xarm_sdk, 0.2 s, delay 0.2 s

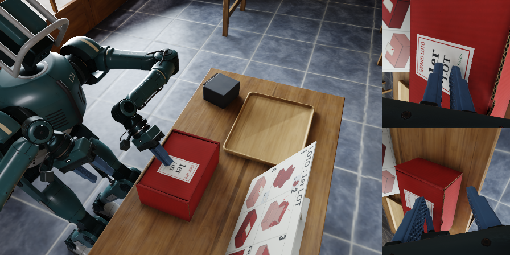R 384 -193 204, 50 19 -84, -79 -30 -54, 55. L 500 -26 120, 71 -14 -69, -68 12 -72, 11. Base. Camera 848 -573 925, -30 63 -71, 92 39 -4
right.set_servo_cartesian([384.5, -192.7, 204.0, -147.5, -0.3, -69.3])
right.set_gripper_position(425)
left.set_servo_cartesian([500.2, -25.8, 120.2, -133.6, -0.3, -100.7])
left.set_gripper_position(82)
base.move(0.0, 0.0, 0.0)

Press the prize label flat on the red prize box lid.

right.set_servo_cartesian([385.8, -193.3, 202.4, -147.6, -0.2, -69.3])
left.set_servo_cartesian([498.5, -26.0, 140.9, -134.7, -0.1, -100.7])
left.set_gripper_position(93)
